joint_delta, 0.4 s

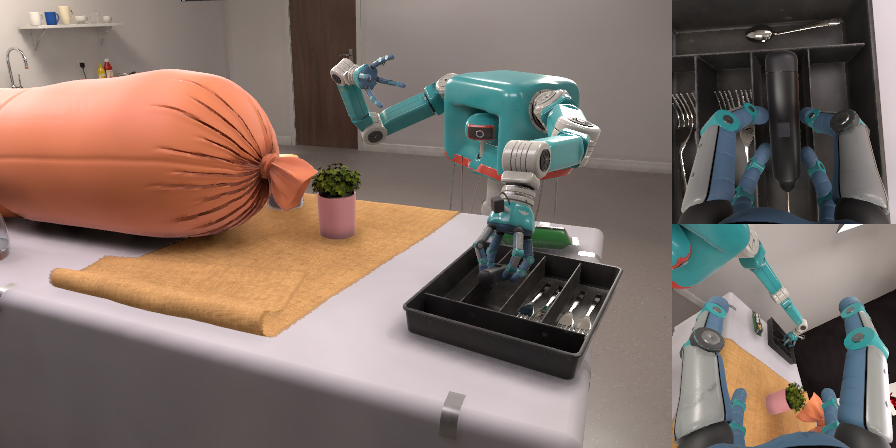R joints 54 32 -6 104 124 -77 42, 390 -85 323, -28 96 -7, 92 29 25, 126, tips 0 -73 123, 72 0 123, 0 72 123, -72 0 123. L joints 57 73 -37 35 -109 67 -39, 543 760 72, 39 29 -87, 91 -26 32, 42, tips 0 29 124, 29 0 123, 0 -26 122, -33 0 122. Torso joints 427. Camera 1124 1551 516, -30 -89 -34, -94 33 -3

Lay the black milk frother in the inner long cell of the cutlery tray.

L493505501513502501507519t500509500i508500500m500489501r493500501
